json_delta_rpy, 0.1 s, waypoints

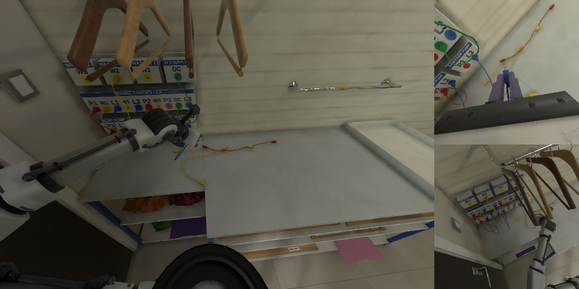R 704 34 254, 66 -29 -70, -55 -82 -18, 12. Base. Camera 253 -9 609, 74 -8 -67, -11 -99 0

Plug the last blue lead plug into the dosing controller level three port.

{"arm": {"position": {"x": 46.6, "y": 20.9, "z": 14.9}, "rotation": {"roll": 1.8, "pitch": -1.2, "yaw": 15.1}, "grip": 0.00}, "base": {"forward": 0.0, "left": 0.3, "turn_left": 0.0}}
